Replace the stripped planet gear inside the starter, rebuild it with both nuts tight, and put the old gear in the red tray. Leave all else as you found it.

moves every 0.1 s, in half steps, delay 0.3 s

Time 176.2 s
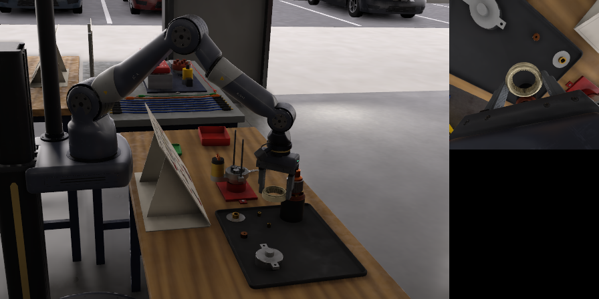C522 R541669585500600499410501543071e476563601

R468446585
R468446585
R466446585
R467446587
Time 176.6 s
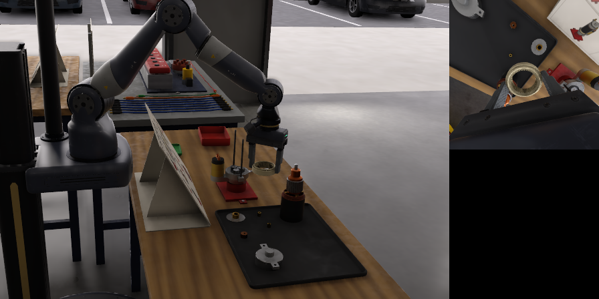C522 R534658604500600499410501543071e467551612

R467456587
R465464592
R464470595
R463478593
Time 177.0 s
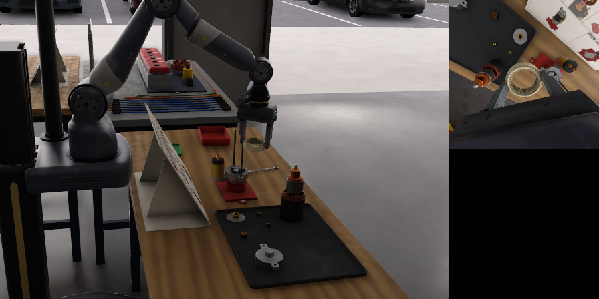C522 R527647623500600500410500543071e458542621

R468506580
R474536564
R487572534
R496594511
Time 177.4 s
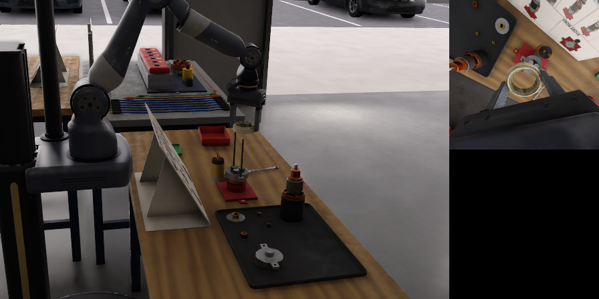C522 R520642644500600500410501543071e450538629

R499604498
R498600496
R497586499
R497570499
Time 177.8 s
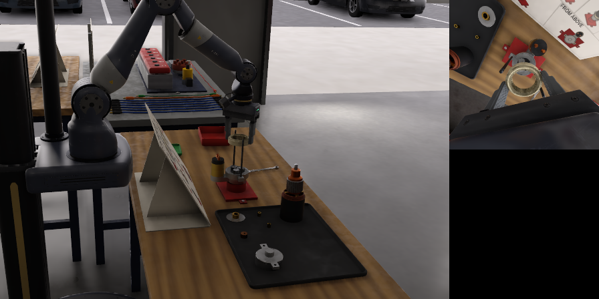C522 R518659650500600500410500543071e456542634

R497540499
hold
hold
hold
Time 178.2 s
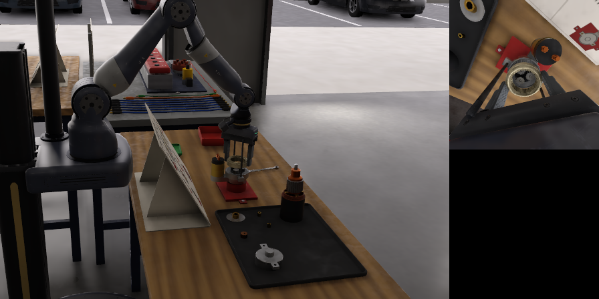C522 R517677650500600500409500543071e466551637

hold
hold
R499498498
R501500497
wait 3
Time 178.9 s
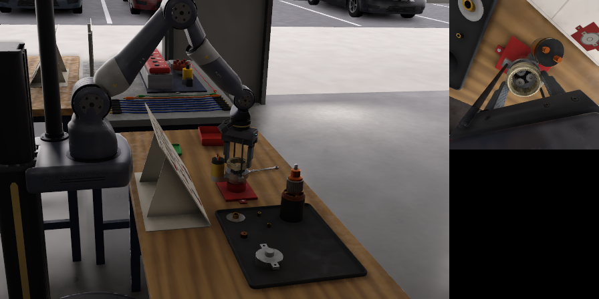C522 R518677650500600500409500542071e467552637

R497500499
R497504499
R497508499
R499510498
R499510498
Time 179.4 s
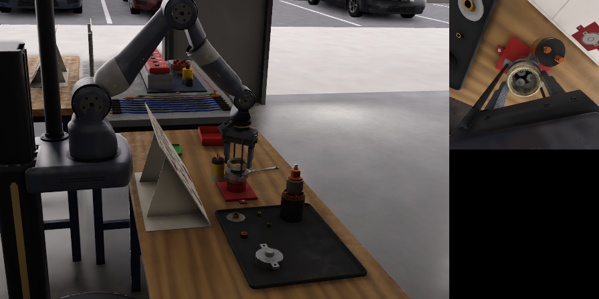C522 R518677650500600500409500542071e467552637

R499510498
R499510498
R499508498
R499506498
